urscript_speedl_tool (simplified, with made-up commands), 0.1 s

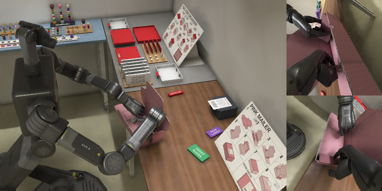R 45 1238 1128, 3 98 -20, -15 20 97, 27, tips 15 19 125, 15 76 125, 7 44 74, -10 41 64, -22 40 58. L -7 1262 1314, 42 84 36, -65 0 76, 0, tips 16 -36 107, 19 -50 108, 6 -46 62, -10 -43 56, -22 -42 51. Base. Camera 2088, 1 65 76, 100 -1 0

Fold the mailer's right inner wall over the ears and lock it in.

right: speedl(in_tool([0.002, 0.010, 0.009, 0.09, -0.05, -0.16]), a=5)
right: rq_move(213)
right: set_thumb([0.010, 0.030, 0.000])
right: set_index([0.009, -0.039, 0.000])
right: set_middle([0.000, 0.000, -0.022])
right: set_ring([0.000, 0.000, -0.030])
right: set_little([0.001, 0.008, -0.012])
left: speedl(in_tool([0.000, 0.000, 0.000, 0.00, 0.00, 0.00]), a=5)
left: rq_move(255)
left: set_thumb([0.000, 0.000, 0.000])
left: set_index([0.000, 0.000, 0.000])
left: set_middle([0.000, 0.000, 0.000])
left: set_ring([0.000, 0.000, 0.000])
left: set_little([0.000, 0.000, 0.000])
set_base([0.000, 0.000, 0.00])
